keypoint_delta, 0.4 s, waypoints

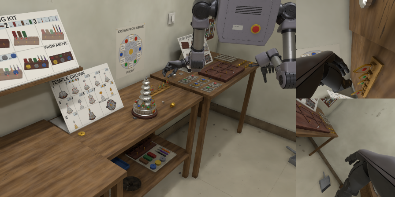R 843 700 1789, 39 92 7, 43 -25 87, 96, tips 15 -12 123, 26 105 124, 5 106 125, -16 106 122, -40 102 103. L 175 783 1928, -54 54 -65, 78 2 -63, 19, tips 15 -30 125, 22 -64 125, 5 -64 125, -11 -40 66, -27 -38 59. Base. Camera 888, 2 45 89, 100 -5 0

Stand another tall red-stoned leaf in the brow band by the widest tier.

R500500500499500499499501499t500500500 L516502512490498505493498508t499501499i500500500m500500500r500500500l500500500 B500500500
